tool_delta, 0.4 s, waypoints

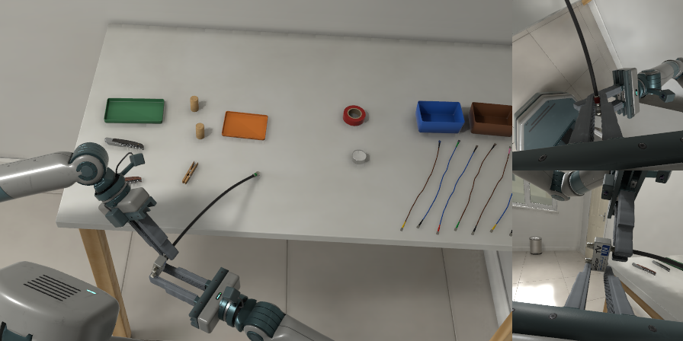R -160 1283 709, -87 10 48, 48 1 87, 24. L -140 1237 734, 59 73 -34, 64 -68 -35, 11. Camera 1383, 3 79 61, 100 -4 0

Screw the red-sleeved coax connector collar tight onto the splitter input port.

R500501499499502500476 L501498498437502500497
